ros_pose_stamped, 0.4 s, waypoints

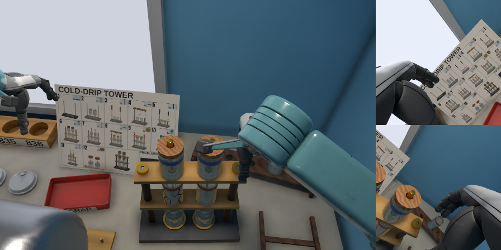R 437 -227 428, 0 0 -100, 100 4 0, 75, tips 15 2 124, 24 92 125, 6 92 125. L 478 265 392, 0 0 -100, -100 0 0, 96, tips 15 12 123, 23 -106 124, 6 -106 125. Base. Camera 72 -201 894, 66 16 -73, 24 -97 1
right_pose: {position: {x: 0.4369, y: -0.2268, z: 0.4281}, orientation: {x: -0.691, y: -0.723, z: -0.002, w: 0.001}}
right_gripper: {position: 0.0755}
right_thumb: {thumb_x: 0.0145, thumb_y: 0.0018, thumb_z: 0.1241}
right_index: {index_x: 0.0237, index_y: 0.0923, index_z: 0.1251}
right_middle: {middle_x: 0.0061, middle_y: 0.0923, middle_z: 0.1250}
left_pose: {position: {x: 0.4779, y: 0.2647, z: 0.3924}, orientation: {x: 0.708, y: -0.707, z: 0.001, w: 0.000}}
left_gripper: {position: 0.0960}
left_thumb: {thumb_x: 0.0152, thumb_y: 0.0120, thumb_z: 0.1231}
left_index: {index_x: 0.0233, index_y: -0.1055, index_z: 0.1243}
left_middle: {middle_x: 0.0061, middle_y: -0.1062, middle_z: 0.1253}
base: {forward: 0.0000, left: 0.0000, turn_left: 0.000}

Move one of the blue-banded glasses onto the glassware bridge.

right_pose: {position: {x: 0.4358, y: -0.2278, z: 0.4290}, orientation: {x: -0.694, y: -0.720, z: -0.002, w: 0.000}}
right_gripper: {position: 0.0760}
right_thumb: {thumb_x: 0.0147, thumb_y: 0.0015, thumb_z: 0.1241}
right_index: {index_x: 0.0237, index_y: 0.0925, index_z: 0.1251}
right_middle: {middle_x: 0.0060, middle_y: 0.0926, middle_z: 0.1250}
left_pose: {position: {x: 0.4769, y: 0.2641, z: 0.3928}, orientation: {x: 0.707, y: -0.707, z: 0.000, w: 0.000}}
base: {forward: 0.0314, left: 0.0170, turn_left: 0.122}
